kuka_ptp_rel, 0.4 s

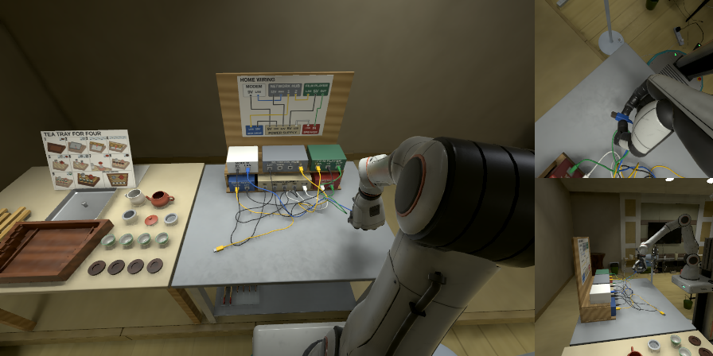R joints 22 10 121 -23 47 140, 547 -224 140, 67 0 -74, -71 -28 -65, 0, tips 25 50 154, 26 79 156, 9 64 89, -14 61 80, -31 59 72. Torso joints 520. Base. Head -2 42. Camera 25 153 794, 74 -3 -67, -3 -100 0

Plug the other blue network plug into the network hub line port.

PTP_REL {A1 7.26, A2 -1.05, A3 7.76, A4 29.68, A5 -17.33, A6 -20.97}
GRIP(0.5)
